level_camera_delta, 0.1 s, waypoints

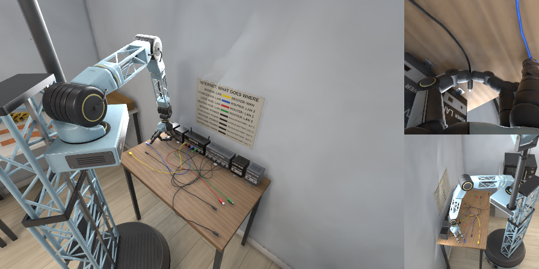R -252 865 1201, -3 100 -1, -99 -3 -16, 0, tips 0 -14 158, 30 113 166, 0 8 160, -30 112 167. Base. Camera 881, 3 55 83, 100 -5 0

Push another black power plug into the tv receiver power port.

R502472491497528502500t500503498i500489507m500493497r500489507 B500500500
